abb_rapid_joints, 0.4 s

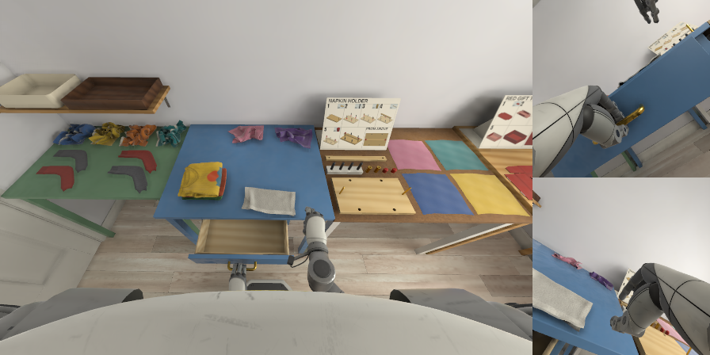R joints -20 24 -43 107 -82 -45 101, 418 -161 901, 65 -2 -76, 76 -11 64, 21, tips 14 25 134, 16 77 135, 7 47 80, -11 43 71. L joints -26 13 -55 80 63 56 -54, 258 103 685, 68 0 -73, -73 1 -68, 0, tips 18 -49 131, 21 -61 135, 6 -59 134, -12 -64 131. Torso joints 888. Base. Head 0 54. Camera 126 0 1577, 59 0 -81, 0 -100 0
T_ROB_R: MoveAbsJ [-20.4,24.4,-43.2,107.2,-82.0,-45.1,100.6], vmax, fine, tool0;
T_ROB_R: g_MoveTo 20.7;
T_ROB_R: Set_thumb [14.4,25.0,133.8];
T_ROB_R: Set_index [16.1,76.5,135.1];
T_ROB_R: Set_middle [6.9,47.2,80.0];
T_ROB_R: Set_ring [-10.5,43.2,71.0];
T_ROB_L: MoveAbsJ [-25.8,13.3,-54.7,80.0,62.7,56.4,-54.1], vmax, fine, tool0;
T_ROB_L: g_MoveTo 0.0;
T_ROB_L: Set_thumb [18.5,-48.7,131.3];
T_ROB_L: Set_index [20.6,-61.2,134.6];
T_ROB_L: Set_middle [6.4,-59.4,134.2];
T_ROB_L: Set_ring [-11.7,-64.3,131.0];
Set_torso [887.9];
Set_base [0.0,0.0,0.0];
Set_head [0.1,54.0];

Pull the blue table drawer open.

T_ROB_R: MoveAbsJ [-20.4,24.5,-43.2,107.3,-82.1,-45.1,100.7], vmax, fine, tool0;
T_ROB_R: g_MoveTo 20.8;
T_ROB_R: Set_thumb [14.8,25.3,133.8];
T_ROB_R: Set_index [16.7,76.1,135.1];
T_ROB_R: Set_middle [6.8,47.2,80.0];
T_ROB_R: Set_ring [-10.6,43.7,70.2];
T_ROB_L: MoveAbsJ [-28.5,13.6,-56.7,78.9,60.1,59.8,-52.2], vmax, fine, tool0;
T_ROB_L: Set_thumb [21.5,-78.9,114.2];
T_ROB_L: Set_index [20.6,-39.1,124.6];
T_ROB_L: Set_middle [5.4,-49.3,129.2];
T_ROB_L: Set_ring [-11.4,-58.4,129.0];
Set_base [-0.1,0.0,0.0];
